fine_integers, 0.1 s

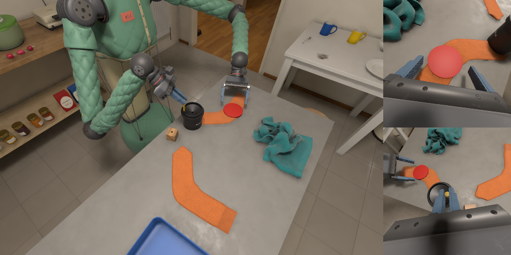R 660 -228 184, 65 31 -69, 43 -90 1, 11. L 776 37 45, 35 -66 -66, -89 -46 0, 110. Camera 1042 -668 729, -38 49 -78, 79 61 0
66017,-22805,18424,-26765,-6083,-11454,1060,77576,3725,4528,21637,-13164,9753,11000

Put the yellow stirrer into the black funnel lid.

66412,-20018,18594,-26389,-6753,-11293,26,77579,3746,4543,21627,-13161,9760,11000
